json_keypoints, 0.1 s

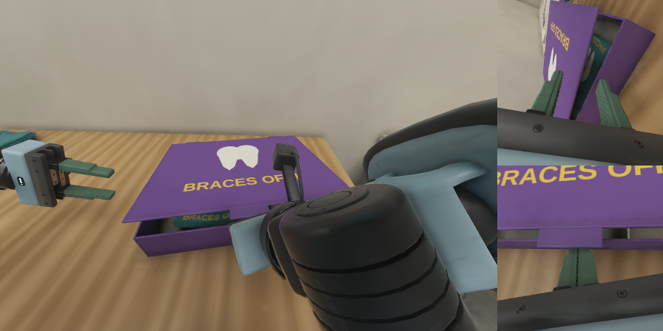R 413 -1 107, 59 26 -76, 40 -92 0, 0. L 466 299 137, 15 -93 -34, -19 31 -93, 44. Base. Head 3 38. Camera 245 4 367, 79 4 -62, 5 -100 0
{"right": {"points": [341.9, -32.1, 198.8, 408.9, 8.2, 107.2, 416.9, -10.1, 107.1]}, "left": {"points": [447.6, 410.3, 177.8, 459.6, 309.0, 107.2, 471.9, 289.1, 166.5]}, "base": [0.0, 0.0, 0.000], "head": [0.052, 0.664]}

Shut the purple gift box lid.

{"right": {"points": [342.9, -32.0, 189.8, 409.0, 10.6, 98.3, 418.8, -12.3, 98.1]}, "left": {"points": [445.4, 421.6, 189.2, 456.3, 323.4, 113.2, 470.0, 300.1, 175.3]}, "base": [0.0, -0.1, 0.000]}
